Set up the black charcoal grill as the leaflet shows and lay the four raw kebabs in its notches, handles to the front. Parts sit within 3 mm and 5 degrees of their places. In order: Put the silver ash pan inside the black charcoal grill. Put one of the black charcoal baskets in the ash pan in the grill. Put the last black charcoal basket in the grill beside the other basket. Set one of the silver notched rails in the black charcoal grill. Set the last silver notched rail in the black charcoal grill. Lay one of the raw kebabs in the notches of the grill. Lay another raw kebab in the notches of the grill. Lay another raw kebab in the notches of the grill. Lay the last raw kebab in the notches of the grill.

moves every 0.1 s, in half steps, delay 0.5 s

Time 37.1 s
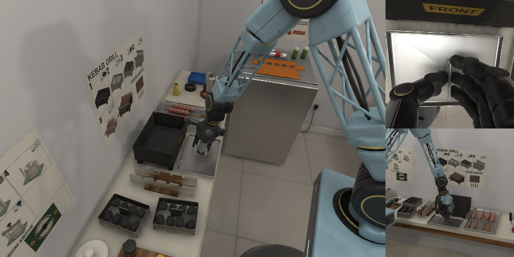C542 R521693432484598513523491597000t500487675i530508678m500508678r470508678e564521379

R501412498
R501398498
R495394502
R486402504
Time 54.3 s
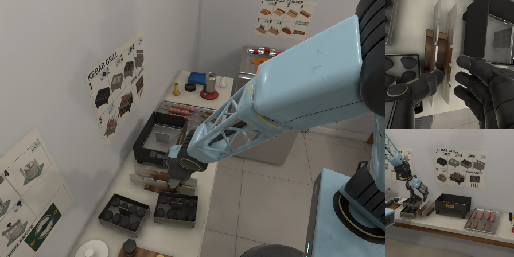C542 R494674378476588540516463591018t500478676i530520678m500520678r470520678e559518302

R504504484488500496500
hold
hold
hold
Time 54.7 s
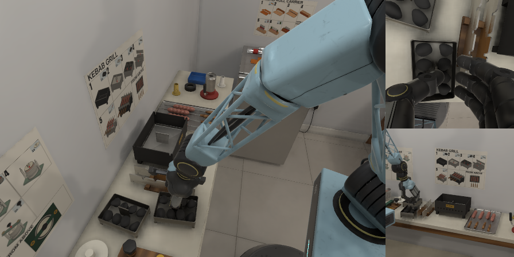C542 R497679363483596523512479597018t500478676i530520678m500520678r470520678e561514313

R500500500
hold
R501502498
hold
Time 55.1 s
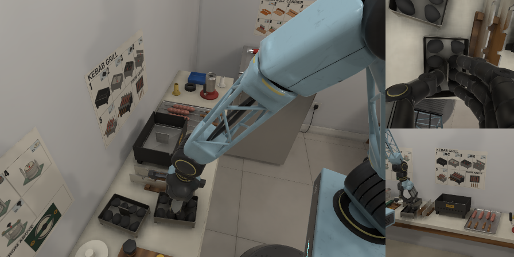C542 R498679361484597518511483598018t500478676i530520678m500520678r470520678e562513317

hold
hold
R500506500
R500512500
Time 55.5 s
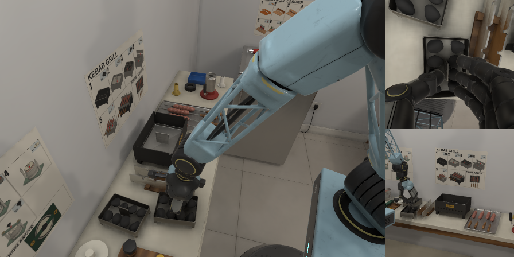C542 R498679361484597518511484598018t500478676i530520678m500520678r470520678e562513317

R500524500500502500500
R502532501
R502536501
R503532499
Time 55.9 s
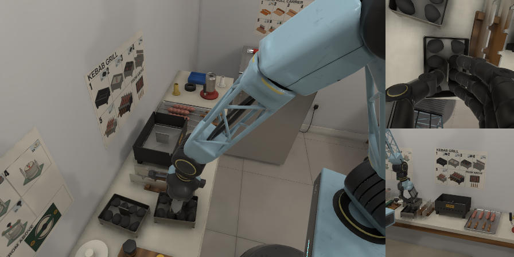C542 R498680361484597518511484598018t500478676i530520678m500520678r470520678e561513317

R500522500
R501512498
R500504500
hold
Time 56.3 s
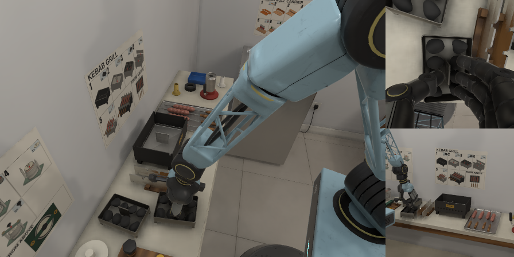C542 R498686361485597518512484598018t500478676i530520678m500520678r470520678e556516318

hold
Rt500501500i500498500m500498500r500498500
Rt500504500i500494500m500495500r500495500
Rr500495500
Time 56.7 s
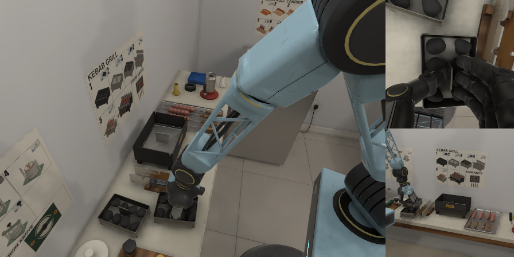C542 R498689360485597518512484598018t500478676i530520678m500520678r470520678e554518319

Rt500504500i500494500m500495500r500494500
Rt500504500i500494500m500495500r500494500
Rt500504501i500494500m500495500r500494500
Rt500504501i500494500m500495500r500494500
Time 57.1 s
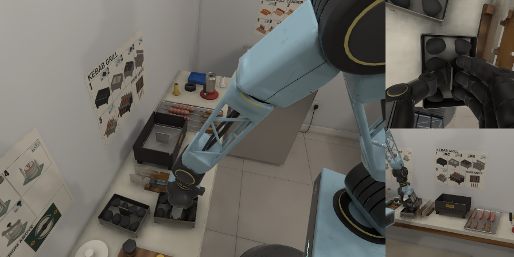C542 R498689361485597518512484598015t500479676i530518678m500518678r470518678e554518319

Rt500505500m500500499
Rt500506499
Rt500503498i500498499m500497499r500498499
Rt500507497i500496498m500493498r500496498
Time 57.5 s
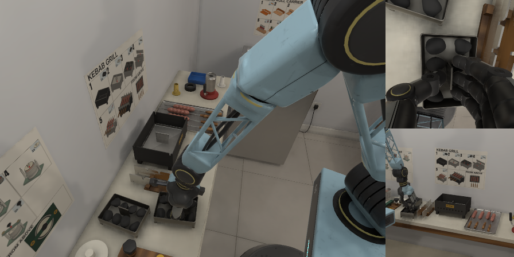C542 R498689361485597518512484598006t500484676i530510679m500513679r470511678e554518319

Rt500511495i500494497m500490497r500494497
hold
Rt500511494i500496498m500489496
Rt500511495
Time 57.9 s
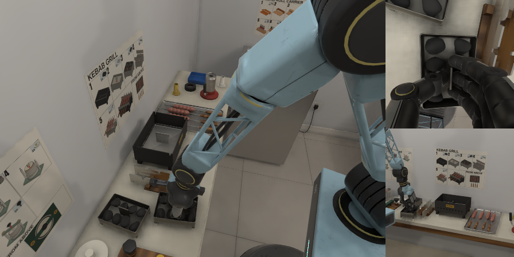C542 R498689360485597518512484598002t500488676i530506678m500513678r470507678e554518319

Rm500488496
R501498503i500499500
Rm500487495
hold
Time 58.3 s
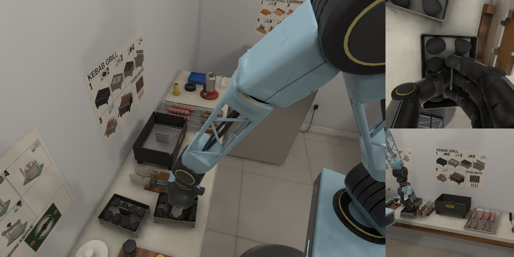C542 R498689360485597518512484598000t500490675i530502676m500512678r470502676e554518319

hold
R500492500
R502480501500502500500
R500458504m500486494r500500501
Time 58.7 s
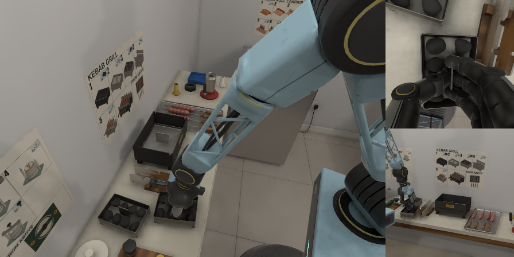C542 R498689361485597518512484598000t500490675i530501676m500512679r470502676e554518319

R500438509
R495420522500502500500e560462502
R493414535e561464510
R489418555501504498500
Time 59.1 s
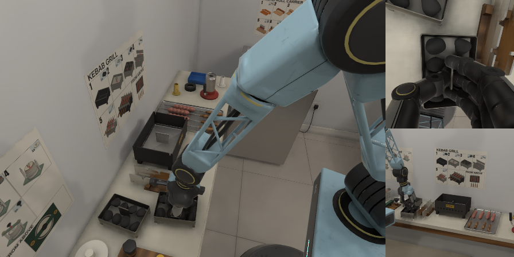C542 R498688361485597518513484598000t500490675i530501676m500512679r470502676e555517319

R486428569
R484440582503504499500
R481448592502504501500
R481458596
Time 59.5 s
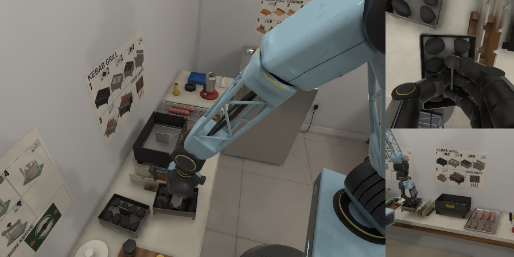C542 R497673365485597518514484598000t500490675i530500676m500512679r470502677e566510319

R479466600500504500500
R481474601
R482478599503504499500m500485494
R481482601
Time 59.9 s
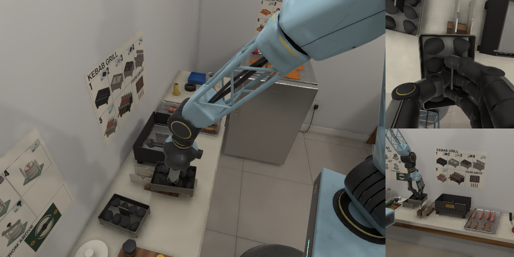C542 R494661380485597519516483597000t500490675i530500676m500512679r470502677e571507324

R479484600502504501500
R479490604502504501500
R480492605502504501500
R481496603
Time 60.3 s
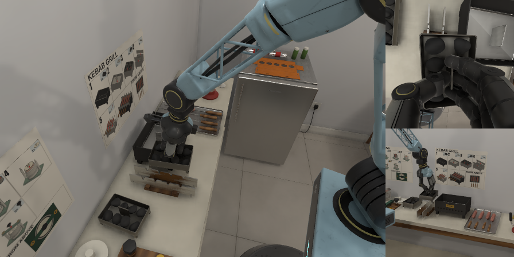C542 R491655400486597519518483597000t500491675i530500676m500512679r470502677e567509333

R479496604502504501500
R480500602i500501501m500484493
R479506600504504502500
R484510591
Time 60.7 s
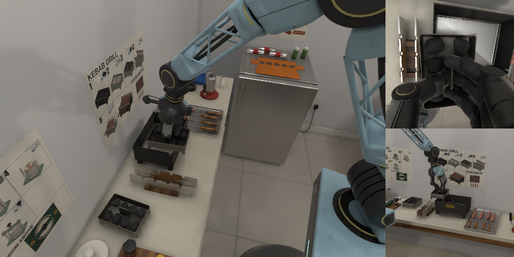C542 R487653421487597520520483596000t500490675i530500676m500512679r470502677e560513342

R486512578502502501500
R490510553
R492508532
R498502512
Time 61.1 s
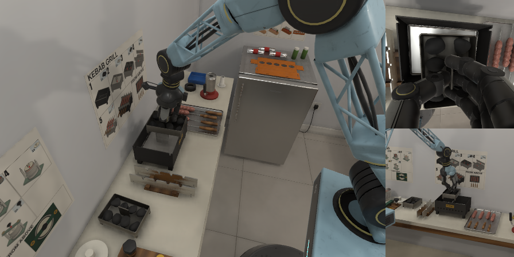C542 R482654441488597521522482596000t500490675i530501676m500512679r470502677e553520353

hold
hold
hold
R500498500
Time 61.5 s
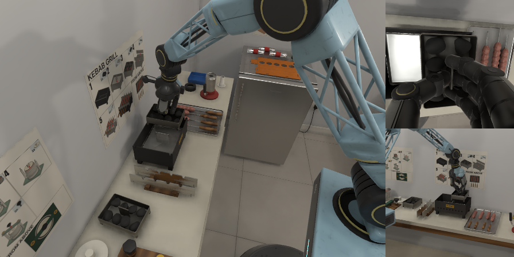C542 R480657453488597521523482596000t500490675i530501677m500512679r470502677e549525361

hold
R500502500500502500500
R501508498t500509496i500499499m500483492
R501516498501502498500
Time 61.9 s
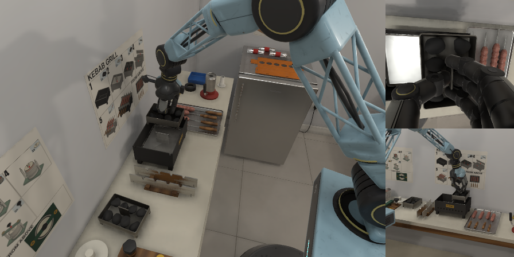C542 R480657454487597522523482596000t500490675i530501677m500512679r470502677e549525361

R499528497
R499540497
R499552497
R502558501i500501501
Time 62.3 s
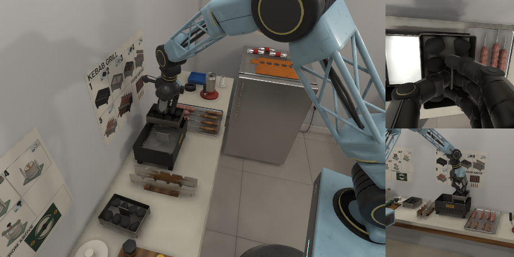C542 R480658454488597522524482595000t500490675i530501676m500512679r470502677e548526361

R500556500
R501552498
R501540498
R503530499
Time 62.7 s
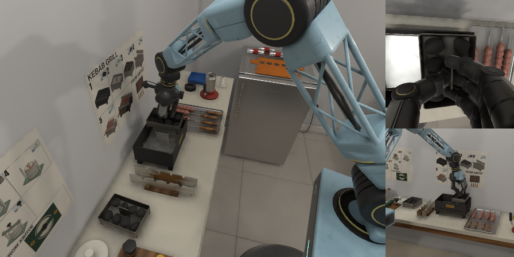C542 R480666453489597522524481595000t500490675i530500676m500512679r470502677e545529363

R502520501
R500512500
R500504500
R501500498
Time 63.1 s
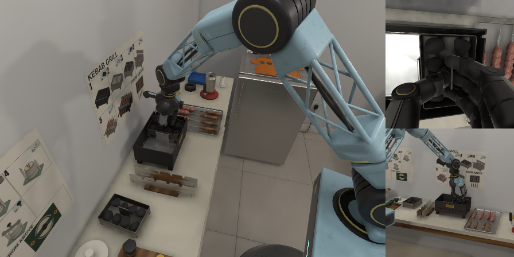C542 R480676453489597522524481595000t500490675i530501677m500512679r470502677e541534366

hold
hold
hold
R500500500t500504498m500491496
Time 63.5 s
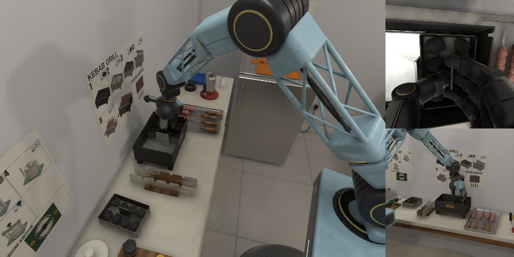C542 R480680454489597522524481595000t500490675i530501677m500512679r470502677e540536367

Rt500499500m500499500
Ri500501500m500501500r500501500
hold
Rt500499500i500502500m500501500r500502500
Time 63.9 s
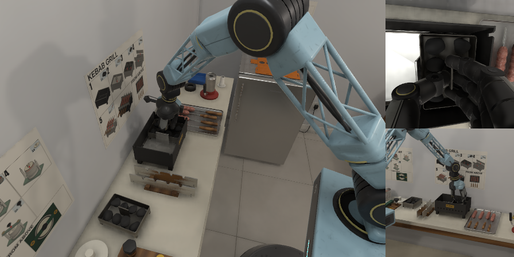C542 R480680454489597522524481595000t500490675i530501677m500512679r470502677e540535367

Ri500503500r500503500
Rt500495500i500507500m500504499r500507500
Rt500491500i500513501m500506499r500513501
Rt500493500i500516501m500504499r500516501
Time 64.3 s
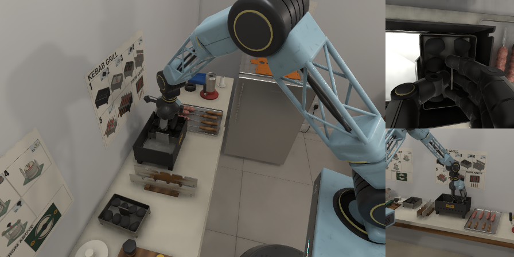C542 R480680453489597522524481595002t500489675i530501676m500514679r470502676e540535367

Rt500496501i500510502m500501500r500512502
Ri500504501m500498500r500504501
R500500500i500500501r500499501
Ri500499500
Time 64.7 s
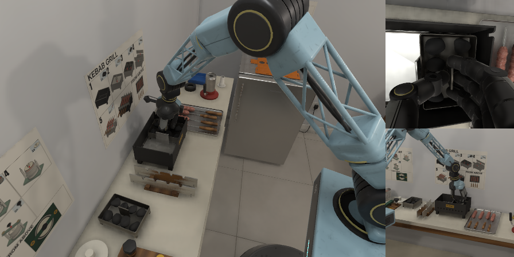C542 R480680454489597522524481595009t500485675i530508676m500517678r470508676e540535367

hold
hold
R500492500
R499484497496500503500t500499500i500501500m500502500r500502500
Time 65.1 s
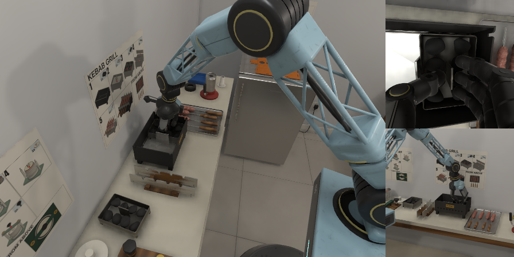C542 R480680454489597522524481595013t500481676i530518678m500517678r470518678e540536367

R498466487494502506500t500497500i500502500m500503500r500503500
R495452475490502510500
R489444453488502514500t500498500
R485444435484502517500i500501500
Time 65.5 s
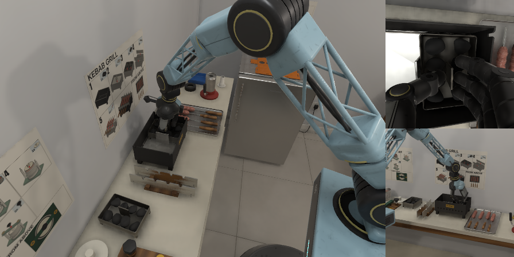C542 R480680454489597522524481595013t500481676i530517678m500517678r470517678e540535367

R480458419482502517500
R476468408482502517500
R475482403483502516500
R475490398485502515500
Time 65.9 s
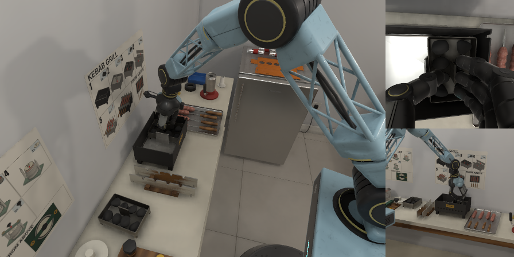C542 R479671449482597517527488596018t500478676i530519678m500520678r470520678e547529367

R473496397487502511500
R473500397491504509500
R471504396493504505500
R473508397
